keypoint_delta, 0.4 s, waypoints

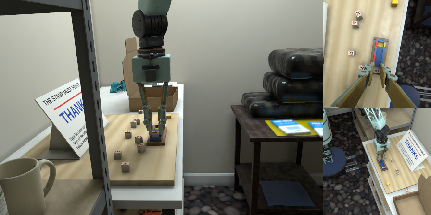R -37 328 894, 0 100 0, 100 0 -7, 21. Base. Camera 400, -1 28 96, 100 5 0

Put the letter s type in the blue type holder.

R500502498520500500479500503 B499500500
